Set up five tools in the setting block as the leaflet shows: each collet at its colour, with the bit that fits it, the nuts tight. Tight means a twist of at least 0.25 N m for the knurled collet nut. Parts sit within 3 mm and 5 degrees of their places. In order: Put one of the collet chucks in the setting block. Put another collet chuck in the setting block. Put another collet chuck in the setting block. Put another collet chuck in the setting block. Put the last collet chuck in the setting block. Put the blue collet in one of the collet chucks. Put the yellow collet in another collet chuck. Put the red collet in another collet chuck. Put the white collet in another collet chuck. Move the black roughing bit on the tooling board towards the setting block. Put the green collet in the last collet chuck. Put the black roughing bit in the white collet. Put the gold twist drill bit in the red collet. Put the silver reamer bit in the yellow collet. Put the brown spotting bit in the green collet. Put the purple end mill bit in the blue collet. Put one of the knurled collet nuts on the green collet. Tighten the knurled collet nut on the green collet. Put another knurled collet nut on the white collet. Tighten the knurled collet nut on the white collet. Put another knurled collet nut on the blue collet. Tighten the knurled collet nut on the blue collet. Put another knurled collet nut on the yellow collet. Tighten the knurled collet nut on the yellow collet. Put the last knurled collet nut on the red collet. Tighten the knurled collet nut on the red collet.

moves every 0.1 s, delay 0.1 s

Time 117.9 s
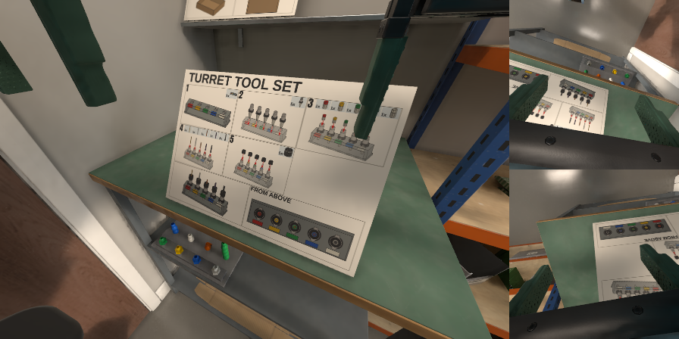C536 R543517284500600500406500535110e599494242 L458510294501600500406501534110e392482263

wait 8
L500498500
R500501500e501498500 L500496500e500497500
Re502496500 L500494499e499494501
Re503495499 L500492499e499493500
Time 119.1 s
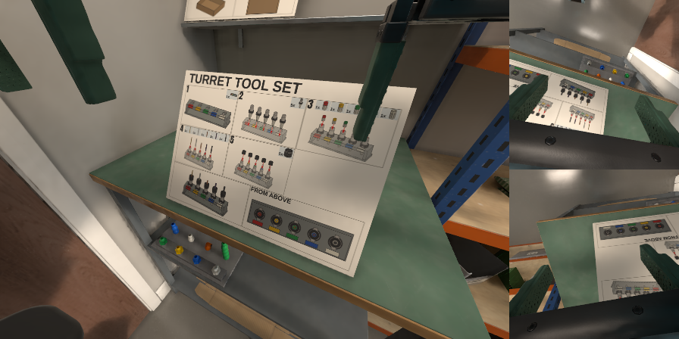C536 R543519284501600500406500535110e599495242 L458510294501600500406501534110e392482264

Re503495499 L500491500e500491499
Re503494499 L500489500e500490499
Re503493499 L500488500e500488499
Re503493499 L500487500e500487499
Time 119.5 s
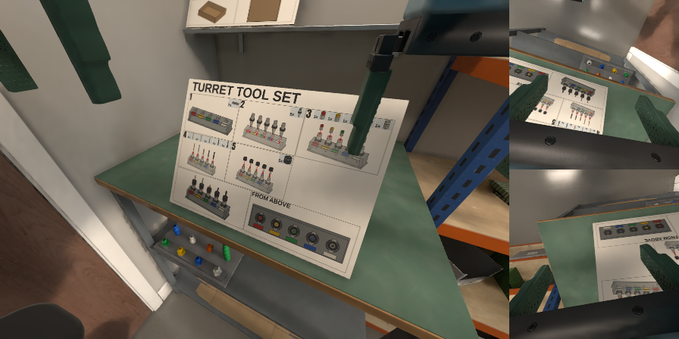C536 R543523285500600500406500535110e600497243 L458510295501600500406501534110e392483265

Re504492499 L500485500e500485499
Re504491499 L500483500e500483498
Re504490499 L500482500e500482498
R500501500e504490499 L500482500e500482499
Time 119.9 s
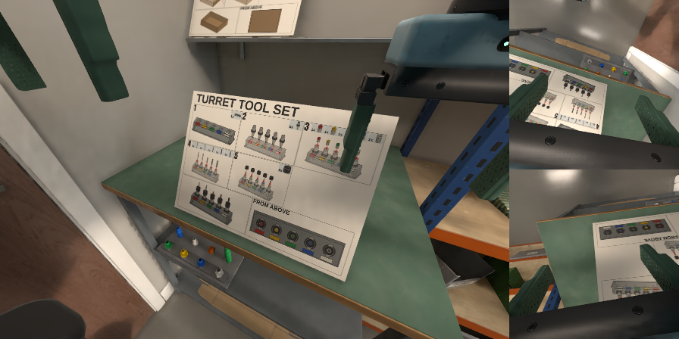C536 R544530287500600500406500535110e603501245 L459510297501600500406501534110e393483266

Re504489499 L500480500e500481498
Re504489499 L500479500e501480498
Re504489499 L500479500e501480498
Re503489499 L500478500e501479497
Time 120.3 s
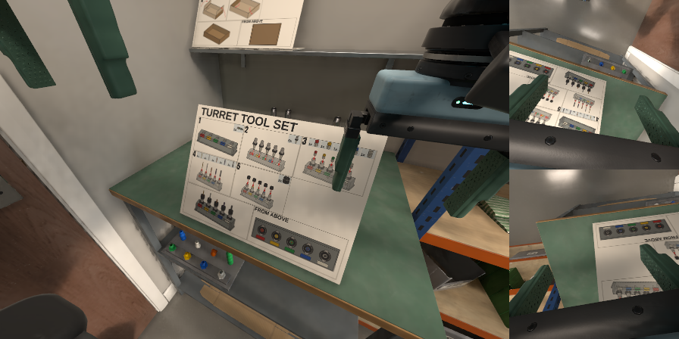C536 R545539289500600500406500535110e605505246 L460510299501600500406501534110e394483268

Re503489499 L500478500e501479497
Re503488499 L500477500e501479497
Re503488499 L500477500501500500500e501479497
Re502488499 L500478500e501479497
